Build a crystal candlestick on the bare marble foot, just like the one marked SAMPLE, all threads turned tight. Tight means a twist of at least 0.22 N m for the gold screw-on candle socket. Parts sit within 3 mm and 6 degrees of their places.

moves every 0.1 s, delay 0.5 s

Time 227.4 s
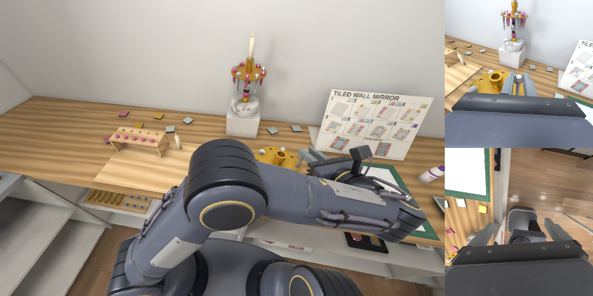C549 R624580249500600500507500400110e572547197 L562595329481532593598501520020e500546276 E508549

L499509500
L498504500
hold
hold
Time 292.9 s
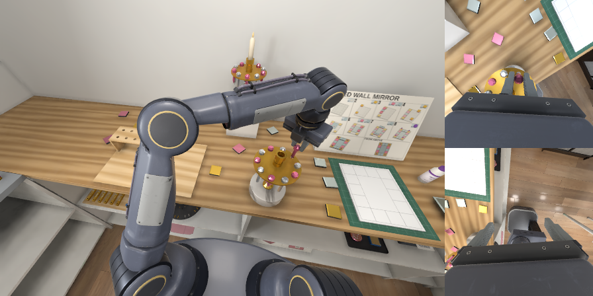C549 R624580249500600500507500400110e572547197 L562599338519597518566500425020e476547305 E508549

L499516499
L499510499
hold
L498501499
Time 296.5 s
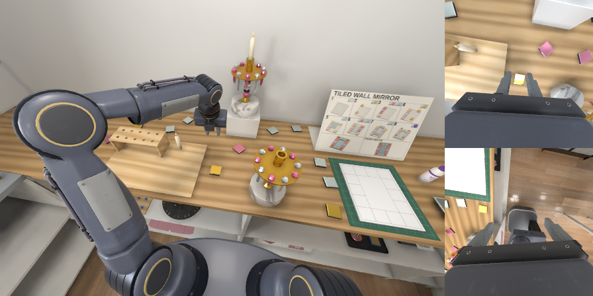C549 R624580249500600500507500400110e572547197 L484617373501597526600500496033e437540298 E508549

L463510515501489501500
L474506509500492501500
L489502504
hold
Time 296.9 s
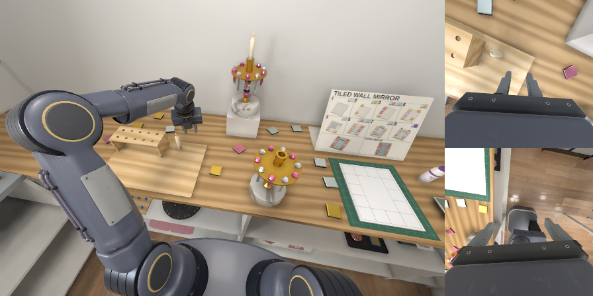C549 R624580249500600500507500400110e572547197 L456625385494597525597500525033e433543301 E508549

L499499499
hold
hold
hold
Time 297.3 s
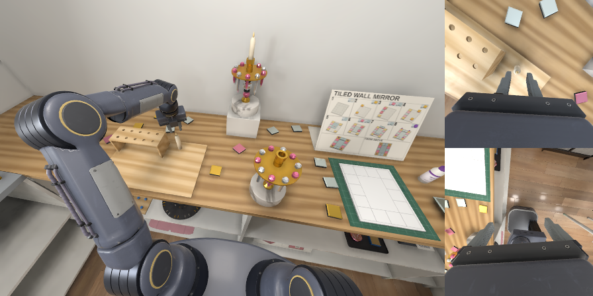C549 R624580249500600500507500400110e572547197 L444628390491597524593500537033e432545304 E508549

L501499499
L502499499
hold
L500500499
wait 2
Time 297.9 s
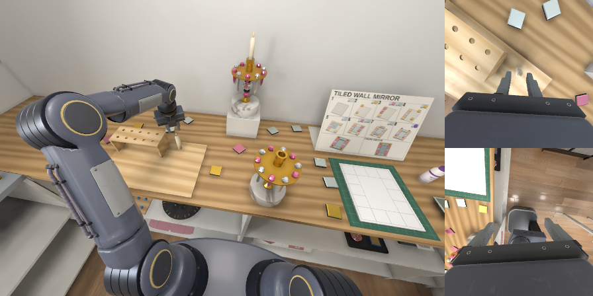C549 R624580249500600500507500400110e572547197 L444628390490597524593500537033e432545304 E508549

L500507500
L500515500
L499521499
L499521499
L499520500
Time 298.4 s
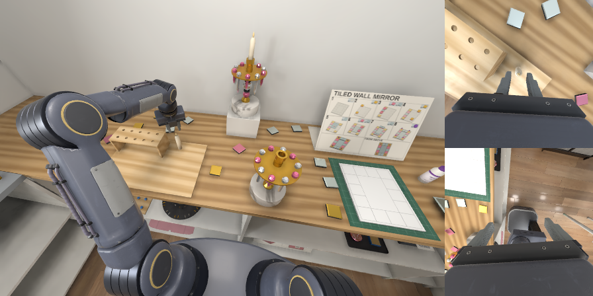C549 R624580249500600500507500400110e572547197 L444628390490597524593500537033e432545304 E508549

L500520499
L500518499e497506507
L499515499
L499508499
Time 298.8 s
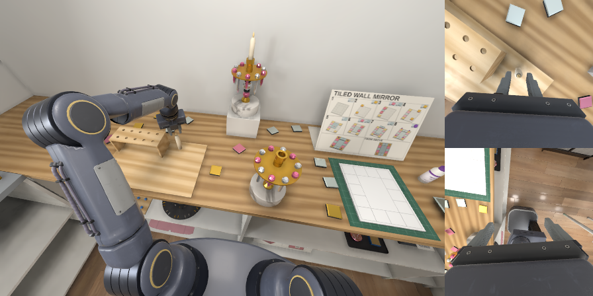C549 R624580249500600500507500400110e572547197 L444635390490597524593500536033e432547307 E508549

L500502499
hold
hold
L500499500500500500483
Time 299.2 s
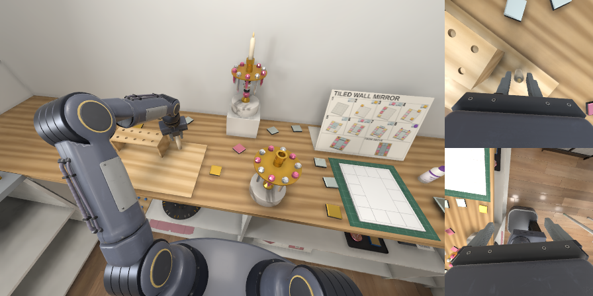C549 R624580249500600500507500400110e572547197 L444643390490597524593500537033e431550310 E508549

hold
hold
hold
hold
hold
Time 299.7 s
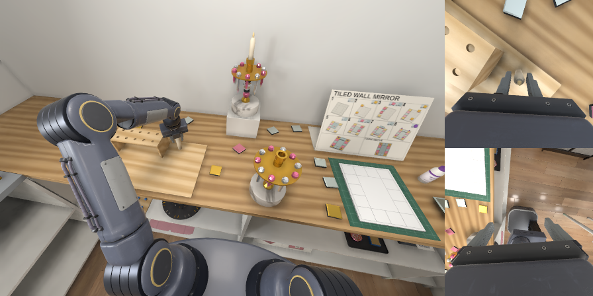C549 R624580249500600500507500400110e572547197 L444645390490597524593500537033e432550311 E508549

hold
L499499499501500500494
hold
hold
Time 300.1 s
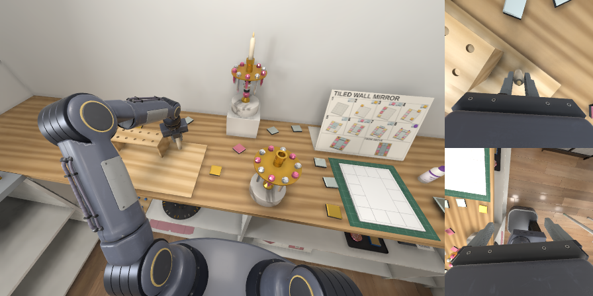C549 R624580249500600500507500400110e572547197 L445645390490597524593500537020e432550311 E508549

hold
L500488499
L501476498
L504467497500501499500
L509464494500503500500
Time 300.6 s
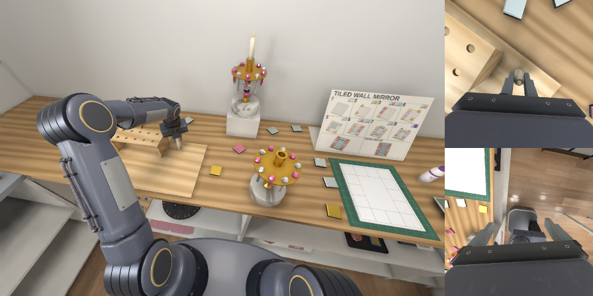C549 R624580249500600500507500400110e572547197 L444645390490596525593500536020e432550310 E508549

L524468485500507500500
L540471477500511500500
L549471472500514500500
L553469469499516500500
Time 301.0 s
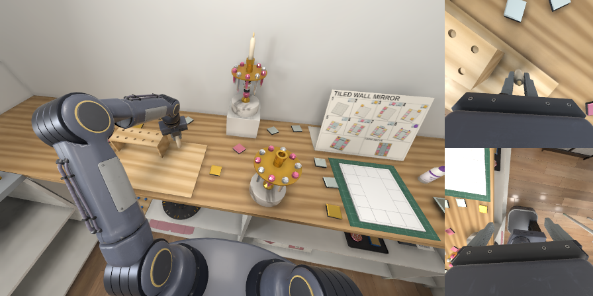C549 R624580249500600500507500400110e572547197 L445638390491596525593500536020e431547307 E508549

L554469468499516500500
L555470468500516500500
L554470469500516500500
L553470469500515500500
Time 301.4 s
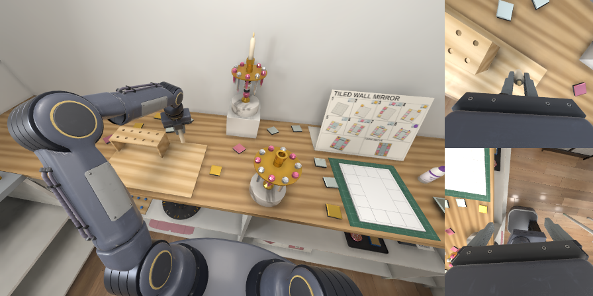C549 R624580249500600500507500400110e572547197 L457624383494596526597500524020e433541298 E508549

L554469469500516499500
L554469469499516499500
L553470469499515500500
L553470469500515500500
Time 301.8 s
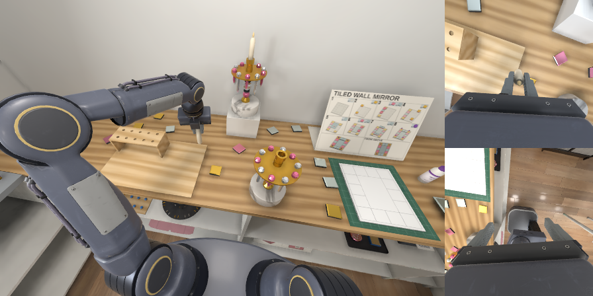C549 R624580249500600500507500400110e572547197 L481611369500596527600500500020e436537292 E508549

L553470469500516500500
L554469468500517499500e525502510
L552470469500516499500
L551471470500515500500
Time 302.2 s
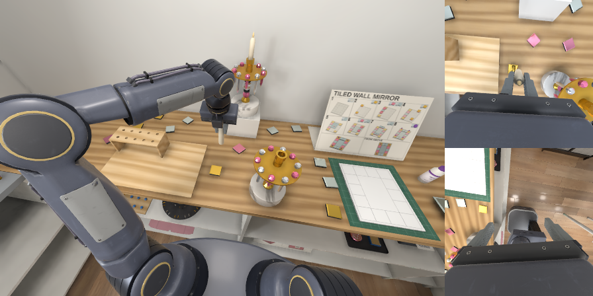C549 R624580249500600500507500400110e572547197 L505598356506597525597500477020e442536292 E508549

L544477473500513500500
L534485479500510499500
L520498487500506499500
L509508494500503499500
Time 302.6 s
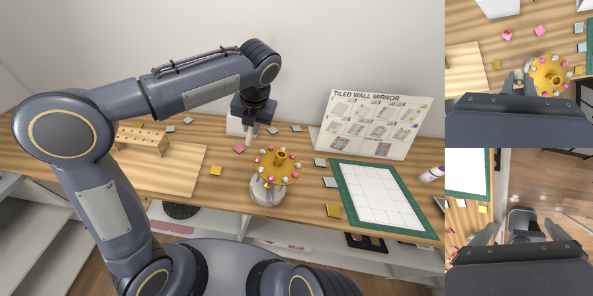C549 R624580249500600500507500400110e572547197 L528585342512597523589500454020e453537295 E508549

L502508498
hold
hold
hold
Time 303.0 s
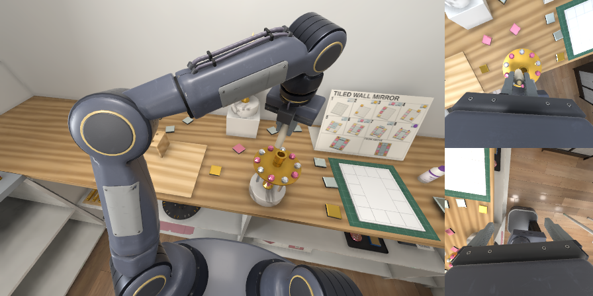C549 R624580249500600500507500400110e572547197 L546576332516597521579500439020e464538296 E508549

hold
L498500500
L497500500
hold
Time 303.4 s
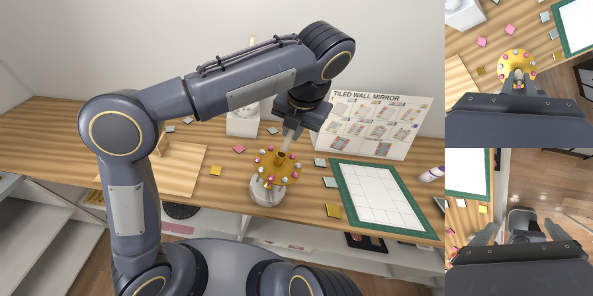C549 R624580249500600500507500400110e572547197 L548579331517596520579499438020e464539296 E508549

hold
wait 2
L499502499
L498504499
L498505500500500501500
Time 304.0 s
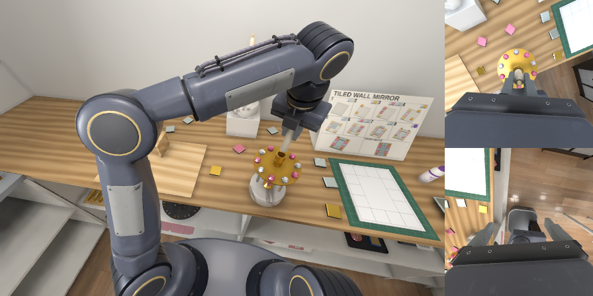C549 R624580249500600500507500400110e572547197 L547579331517596520579499438020e464538296 E508549

L498505499
L498506499
L498505499
L498504500
L499505499
L499505499
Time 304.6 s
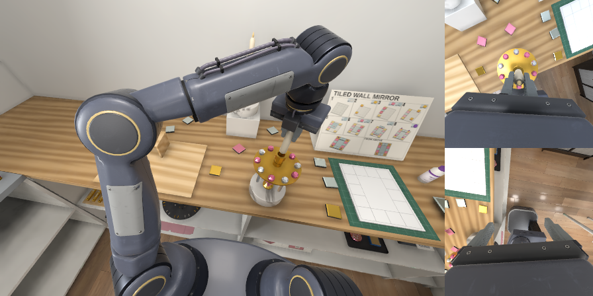C549 R624580249500600500507500400110e572547197 L547581331516597520579500438020e464539296 E508549

L499505500
L498505500
L498505499
L498505499
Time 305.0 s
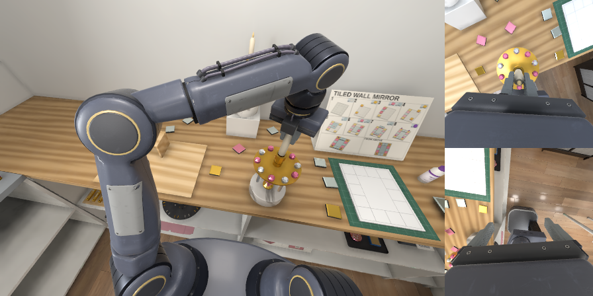C549 R624580249500600500507500400110e572547197 L547584331516597520579500438020e463539297 E508549

L499505500
L499505500
hold
hold
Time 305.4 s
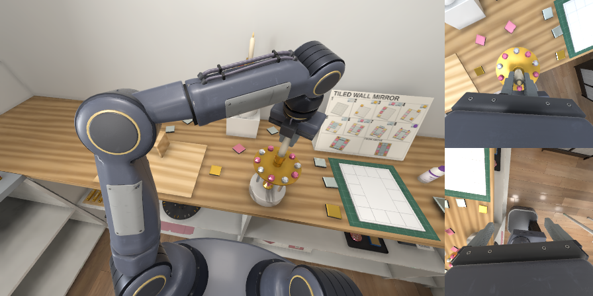C549 R624580249500600500507500400110e572547197 L547586331516597520579500438020e463539297 E508549

L498501499500500500510
L498501499500500500509
hold
hold
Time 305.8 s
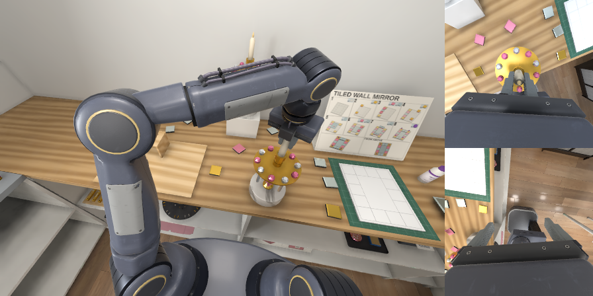C549 R624580249500600500507500400110e572547197 L547588331516597520579500438020e463539297 E508549

hold
hold
hold
hold
L499489500
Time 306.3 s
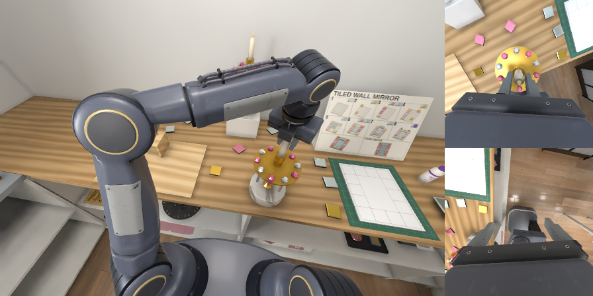C549 R624580249500600500507500400110e572547197 L547589331516597520578500438030e463539297 E508549

L499477500
L498467499
L494464499499499500500
L482473500499497501500
L469485501498494501500
L452493503497490502500
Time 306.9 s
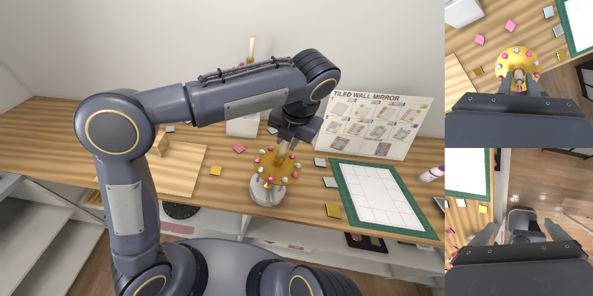C549 R624580249500600500507500400110e572547197 L547584331516597520579500438029e463538296 E508549

L440497503496488503500
L435499502496487503500
L434500502496486502500
L434500503495486502500
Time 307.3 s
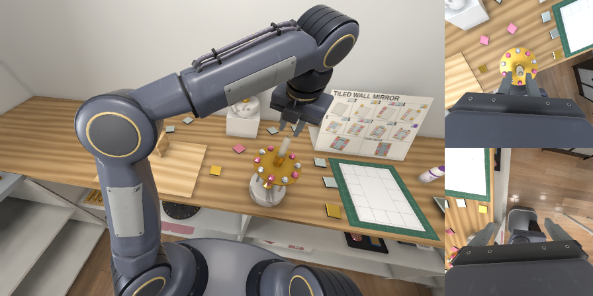C549 R624580249500600500507500400110e572547197 L542573331515597520580500440029e460537294 E508549

L433500503495486502500
L436500502495487502500
L443499502496488502500
L456499502497490502500
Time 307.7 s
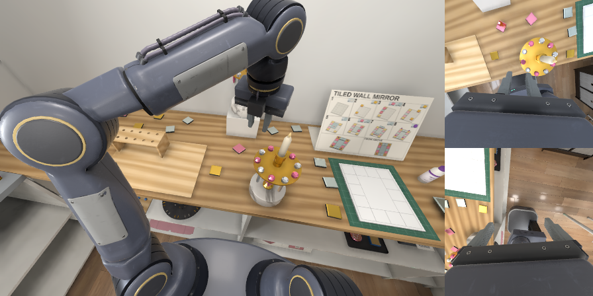C549 R624580249500600500507500400110e572547197 L517572333508598516590500456029e443534286 E508549

L471500501497493501500
L486500500
hold
hold
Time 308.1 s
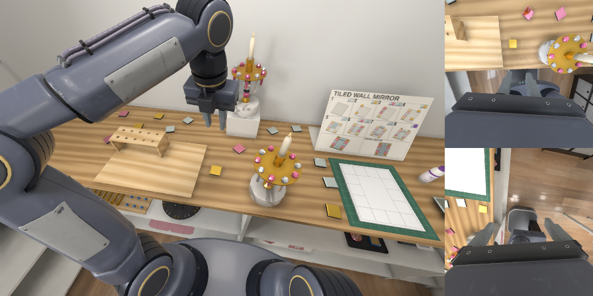C549 R624580249500600500507500400110e572547197 L489572334503599510597499475029e431534276 E508549

hold
hold
hold
L501500500
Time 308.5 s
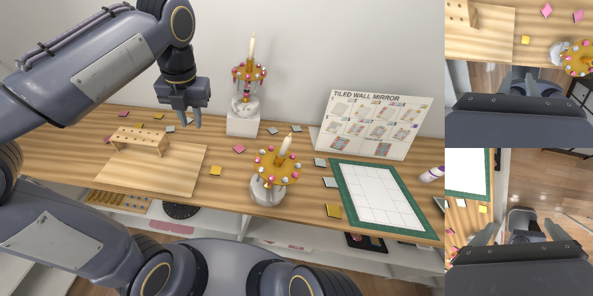C549 R624580249500600500507500400110e572547197 L478572334502600507599500484029e429534273 E508549

hold
hold
hold
hold
hold
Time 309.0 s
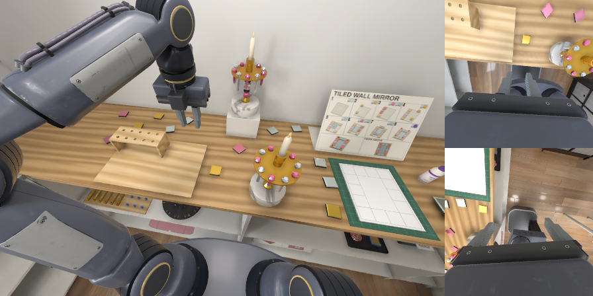C549 R624580249500600500507500400110e572547197 L479572335501600507599500484029e429534273 E508549

hold
hold
hold
hold
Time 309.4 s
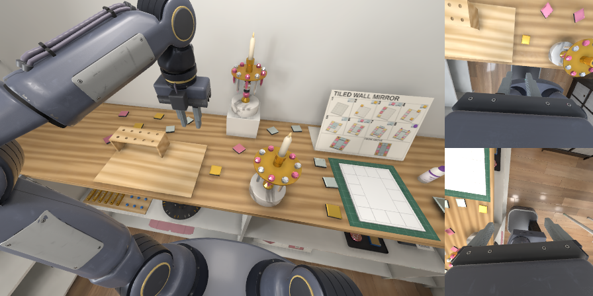C549 R624580249500600500507500400110e572547197 L479572335501600507599500483029e429534273 E508549

hold
hold
hold
hold
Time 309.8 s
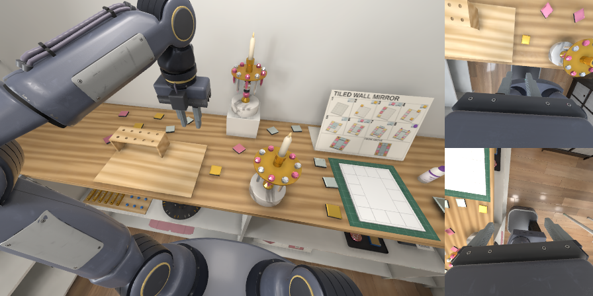C549 R624580249500600500507500400110e572547197 L479572335501600507599500483029e429534273 E508549

hold
hold
hold
hold
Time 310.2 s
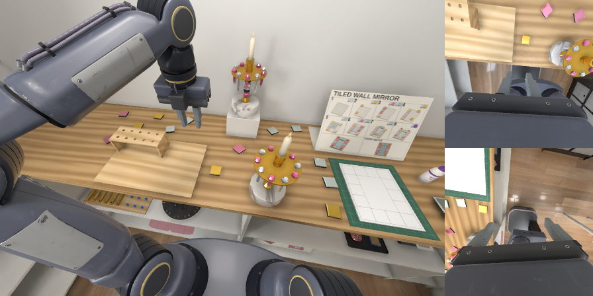C549 R624580249500600500507500400110e572547197 L479572335501600507599500483029e429534273 E508549

done
